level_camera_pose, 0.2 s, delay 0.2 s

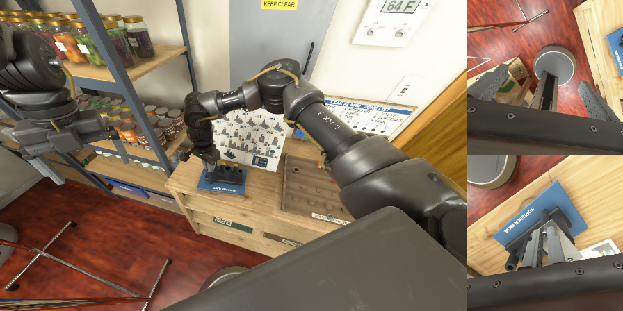R -108 534 410, 0 100 0, -82 0 57, 9. L -316 281 217, -7 99 -13, 82 13 56, 110. Head -20 48. Camera 1512, 0 74 67, 100 0 0
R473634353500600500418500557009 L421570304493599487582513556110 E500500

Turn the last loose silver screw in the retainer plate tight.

R473633353500600500496500600000
